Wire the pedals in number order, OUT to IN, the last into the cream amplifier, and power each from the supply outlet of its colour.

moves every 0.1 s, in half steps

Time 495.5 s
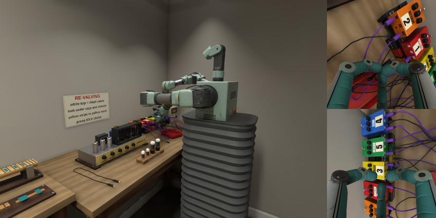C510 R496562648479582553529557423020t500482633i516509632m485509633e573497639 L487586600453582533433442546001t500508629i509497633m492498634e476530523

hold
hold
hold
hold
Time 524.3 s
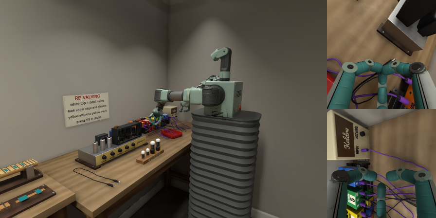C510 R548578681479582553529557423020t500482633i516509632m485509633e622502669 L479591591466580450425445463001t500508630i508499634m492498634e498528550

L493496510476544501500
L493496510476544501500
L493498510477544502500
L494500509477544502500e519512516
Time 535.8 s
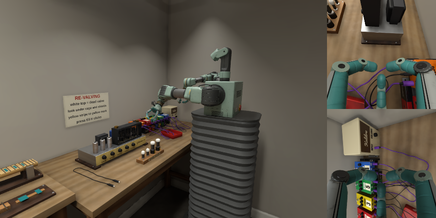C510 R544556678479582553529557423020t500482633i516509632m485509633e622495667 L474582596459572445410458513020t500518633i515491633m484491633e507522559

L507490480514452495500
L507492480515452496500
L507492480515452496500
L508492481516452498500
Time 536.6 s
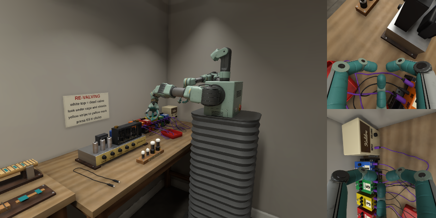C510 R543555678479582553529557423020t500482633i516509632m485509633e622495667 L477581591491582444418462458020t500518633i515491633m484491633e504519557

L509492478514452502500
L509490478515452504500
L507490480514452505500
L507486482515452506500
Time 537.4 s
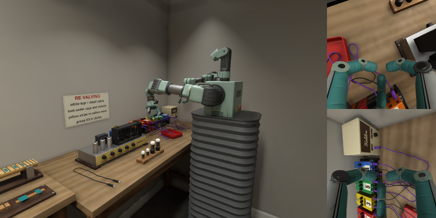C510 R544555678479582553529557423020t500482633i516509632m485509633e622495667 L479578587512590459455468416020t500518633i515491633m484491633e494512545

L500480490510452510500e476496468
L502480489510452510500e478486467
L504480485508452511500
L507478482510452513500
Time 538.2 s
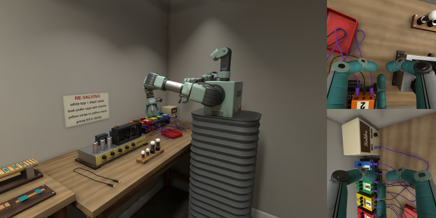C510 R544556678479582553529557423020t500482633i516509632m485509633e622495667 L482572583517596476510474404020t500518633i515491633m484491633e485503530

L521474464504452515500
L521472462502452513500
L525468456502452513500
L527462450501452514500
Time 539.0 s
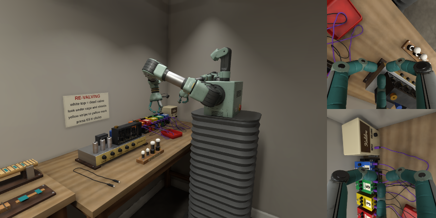C510 R544555678479582553529557423020t500482633i516509632m485509633e622495667 L490560567511598484561481423020t500518633i515491633m484491633e485484510

L531458444498472507500
L523468458498480504500
L515480474
L509490486498494501500
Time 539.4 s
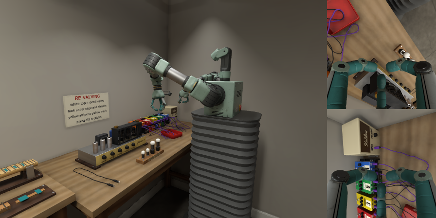C510 R544555678479582553529557423020t500482633i516509632m485509633e622495667 L494556561510598485569482430020t500518633i515491633m484491633e487477503

hold
hold
hold
L500498497
B501505502
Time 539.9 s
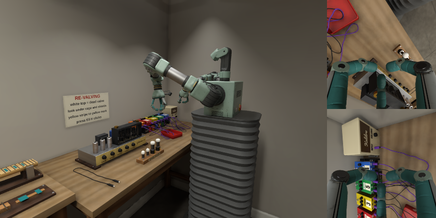C510 R543556678479582553529557423020t500482633i516509632m485509633e622495667 L494555561510598484570482431020t500518633i515491633m484491633e487476503

B502513506
R498496494 B504523511
B505532516
B507541520
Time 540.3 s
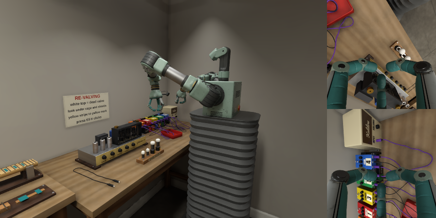C510 R534556670478583552531556423020t500482633i516509632m485509633e611494661 L488555552510598484572482433020t500518633i515491633m484491633e482476492

B508549523
B508556526
B509561529
B509564531
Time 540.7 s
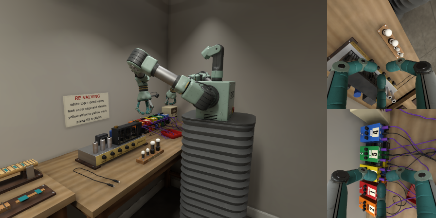C510 R507556646474582550537557426020t500482633i516509632m485509633e586494644 L471556525512598485577482439020t500518633i515491633m484491633e470476466

B510567533
B510569533
B510570533
B510569533
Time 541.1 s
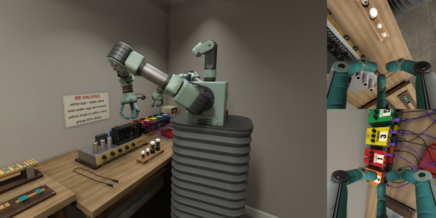C510 R478556614469582548544557430020t500482633i516509632m485509633e557495619 L453555490513598487582482446020t500518633i515491633m484491633e458476431

B510566532
B509561530
B508556527
B507550524
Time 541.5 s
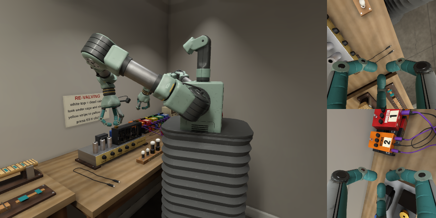C510 R453555581465582545550557435020t500482633i516509632m485509633e532495595 L439556455514598488587482454020t500518633i515491633m484491633e450476398

B507543520
B506534516
B504525512
B502516508
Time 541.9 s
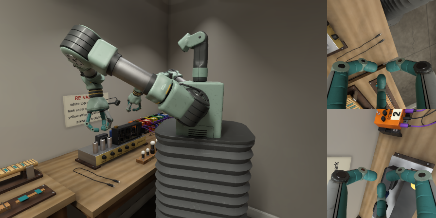C510 R440555561463582543553557437020t500482633i516509632m485509633e518495579 L433556435515598489589482458020t500518633i515491633m484491633e446476379

hold
hold
hold
hold
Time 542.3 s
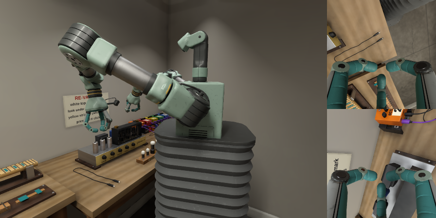C510 R440556561463582543553557437020t500482633i516509632m485509633e517495578 L433555434515598489589482459020t500518633i515491633m484491633e446476377

hold
hold
hold
hold
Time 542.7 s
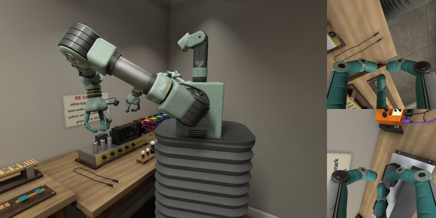C510 R439555560463582543554557437020t500482633i516509632m485509633e516495577 L433556433515598489589482459020t500518633i515491633m484491633e446476376

hold
hold
hold
hold
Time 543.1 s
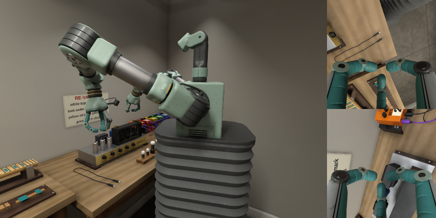C510 R439556561463582543553557437020t500482633i516509632m485509633e517495578 L433555434515598488589482459020t500518633i515491633m484491633e446476377

hold
R502496493501504502500 L502512496
R504496489500510503500 L502528496500500497500
R506496481501518504500 L502556496500500493500
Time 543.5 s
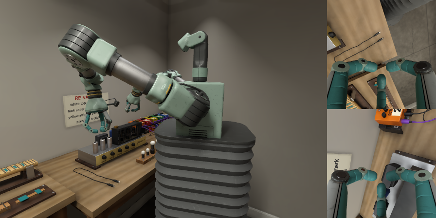C510 R440555560463582543552557436020t500482633i516509632m485509633e516494577 L433557434515598489589481459020t500518633i515491633m484491633e445477377

R508496474499526506500 L501582494497500490500
R510496463499534508500 L499612496496500485500
R512498456497542510500 L499632496498500484500
R514498452497546512500 L501640494498500484500e456620518
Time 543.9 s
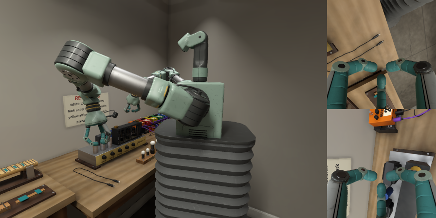C510 R441556556468581548538558428020t500482633i516509632m485509633e510490573 L433573434523597487588474459020t500518633i515491633m484491633e440488379

R514496449497548512500 L501636494499500486500e461630512
R516496445494548512500 L502620493499500488500
R518496444494548512500e446464445 L502598496498500491500
R518496444491548512500e450476450 L502570496
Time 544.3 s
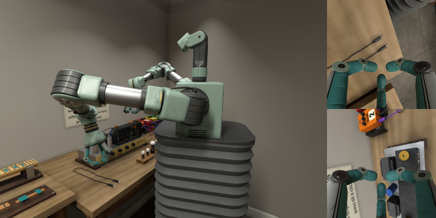C510 R443555547476581554513558419020t500482633i516509632m485509633e502482564 L433594433530594486585467460020t500518633i515491633m484491633e434507381

R518496444491548512500e453480450 L503544498
R516496445490548513500e457476450
R516496445490546513500
R516496445488546511500
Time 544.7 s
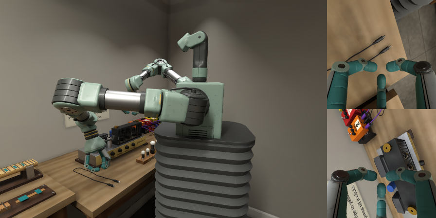C510 R446555539485582555487553416020t500482633i516509632m485509633e495477556 L433600433531594485585466460020t500518633i515491633m484491633e434511382

R516496445487546510500
R516498445487546510500
R516496445487546510500
R516496445484546509500 L503498500
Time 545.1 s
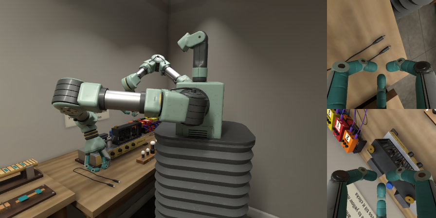C510 R449555530494585552463546419020t500482633i516509632m485509633e492472548 L433600433531594486585466460020t500518633i515491633m484491633e434511382

R518496447484546509500
R516498448483546508500
R516498448485546506500
R518496447485546506500
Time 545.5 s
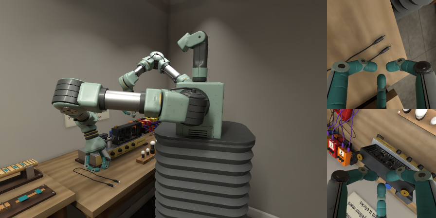C510 R451555521502590544441537428020t500482633i516509632m485509633e490468542 L433600433531594486585466460020t500518633i515491633m484491633e434511382

R518496447484544505500 L502498499
R518496447484544505500e488502487
R516498448484546502500e485514496
R514500449484546502500e485516496
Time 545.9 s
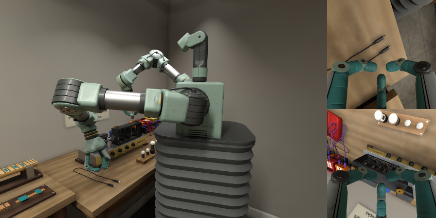C510 R454555512510593535423530443020t500482633i516509632m485509633e489467539 L433600433531594486585466460020t500518633i515491633m484491633e434511382

R516504451486546501500e486512495
R515510454486546501500e486518501
R515514456486546501500e482528509
R514524462486546498500e481534514
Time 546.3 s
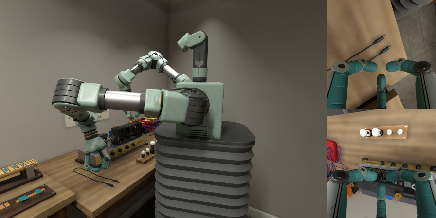C510 R456557504517596523411525463020t500482633i516509632m485509633e487469539 L433600433531594486585466460020t500518633i515491633m484491633e434511382

R514530465486546498500e479542518
R512536466488546497500e478548521
R512538469488548497500e480550520
R512540469489548496500e480552520
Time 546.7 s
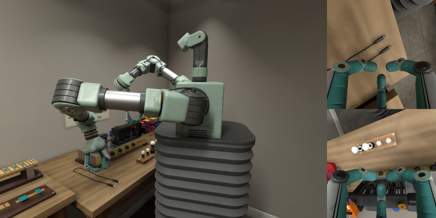C510 R458563498524597511404525485020t500482633i516509632m485509633e484476542 L433600433531594486585466460020t500518633i515491633m484491633e434511382

R512538469489548496500e481554522
R513538468491548494500e482550516
R513538468492548493500e482546513
R513540468492546493500e483546510
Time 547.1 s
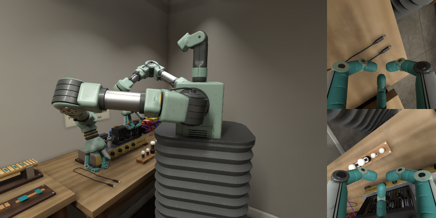C510 R460569493528596499405528510020t500482633i516509632m485509633e481483545 L433600433531594486585466460020t500518633i515491633m484491633e434511382

R510538467494546492500e484548512
R510536470494542492500e486544511
R511530474497538492500e488536507
R508522481498530494500
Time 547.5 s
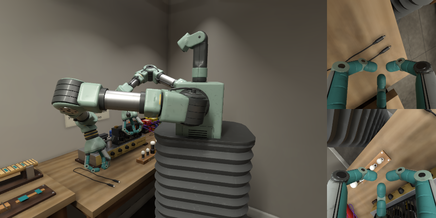C510 R461576488531594489411533532020t500482633i516509632m485509633e479489547 L433600433531594486585466460020t500518633i515491633m484491633e434511382

R508514487499522496500
R506508491
hold
hold
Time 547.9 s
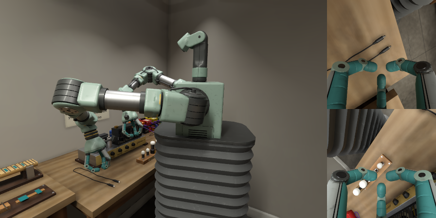C510 R462578486531594485415535540020t500482633i516509632m485509633e479491547 L433600433531594486585466460020t500518633i515491633m484491633e434511382

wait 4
R503498500 L503498500
hold
hold
L510510497
R503498500 L520524493
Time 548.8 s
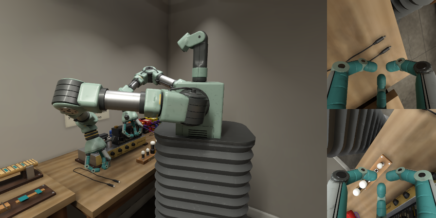C510 R462578486531594485415535540020t500482633i516509632m485509633e479491547 L433601433531594486585466460020t500518633i515491633m484491633e434511382

L531546484
L538562481
L536568481
L529566486
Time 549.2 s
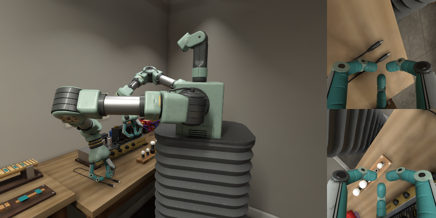C510 R462578486531594485415535540020t500482633i516509632m485509633e479491547 L439611430531594485585466460020t500518633i515491633m484491633e433517380

L517554492
L509542496
L504528499
L503516500t500496500i497502500m504502500
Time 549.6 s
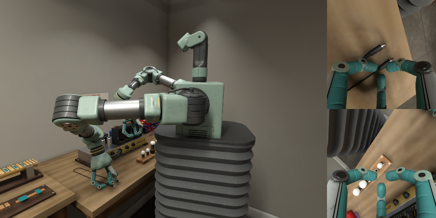C510 R462578486531594485415535540020t500482633i516509632m485509633e479491547 L440617430531594486585466460020t500518632i515491633m484491633e433523380

L503508500t500498499i497502498m503502498
L504508502t500496498i495503496m505503496
L502508503t500494498i493504495m507504495
L501506504t500496499i496503497m504502497
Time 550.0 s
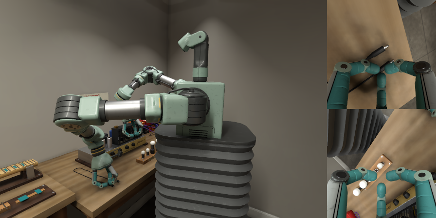C510 R462578486531594485415535540020t500482633i516509632m485509633e479491547 L440618430531594486585466459009t500514629i511494630m490494629e433524381

Lt500496500i495503497m504503498
L501504502t500497501i495503497m504502498
L503502500i495502497
Lt500498502m505502498
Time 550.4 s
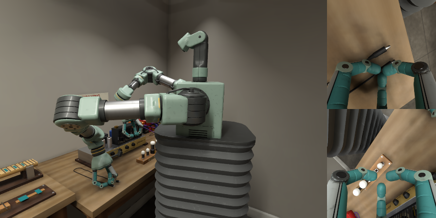C510 R462578486531594485415535540020t500482633i516509632m485509633e479491547 L440618430531594486585466460006t500511627i510495630m490495630e433524381

Li494502496
Lm506502497
hold
hold
L502496499t500495500i490505493m510505493
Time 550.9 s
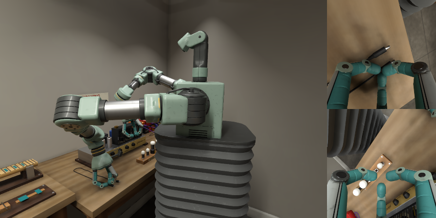C510 R462578486531594485415535540020t500482633i516509632m485509633e479491547 L440618430531594486585466459006t500510627i510495630m490495630e433524381

L502490499t500494499i488507491m512506491
L502482499t500494499i487507490m513506490
L502474499t500495500i487507490m513506490
L503470500
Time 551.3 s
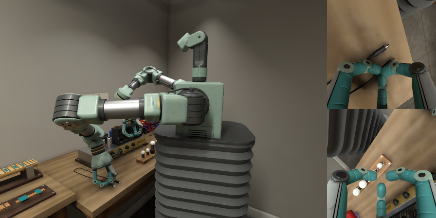C510 R462578486531594485415535540020t500482633i516509632m485509633e479491547 L440616430531594486585466460001t500507627i509496630m491496631e433522381

L503466500t500495499i487507490m514506490
L500456497t500495498i486507489m514507489
L495440494
L488422487
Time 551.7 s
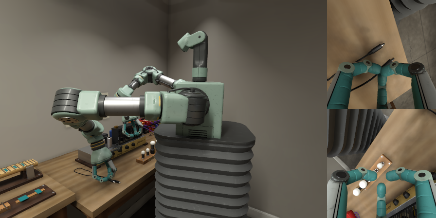C510 R462578486531594485415535540020t500482633i516509632m485509633e479491547 L440610430531594486585466460001t500506628i508496631m491496632e433517380

L479406478
L465400466
R502498499 L451402454
R497500490 L436412441
